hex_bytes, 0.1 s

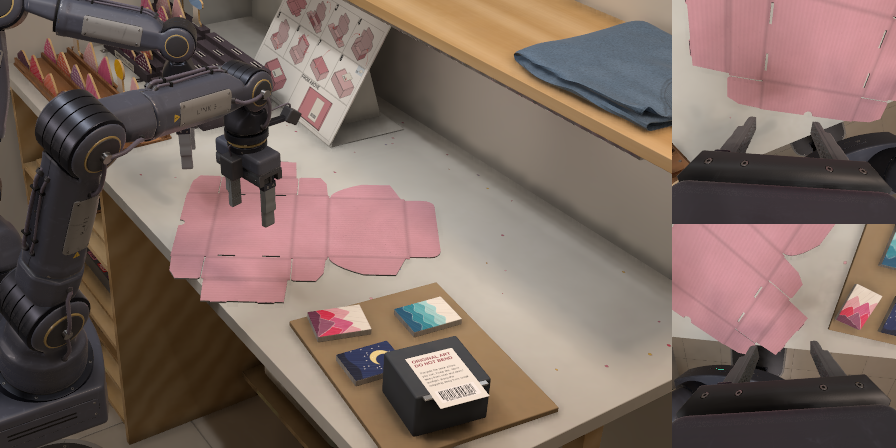R -121 876 1492, 3 100 5, 69 2 -73, 74. L -262 926 1781, 4 100 -5, 7 -6 -100, 79. Base. Camera 1043, 1 52 86, 100 -2 0

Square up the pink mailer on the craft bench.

8867AD8478158297825DC85A7EF80C7DB81293251B800800800
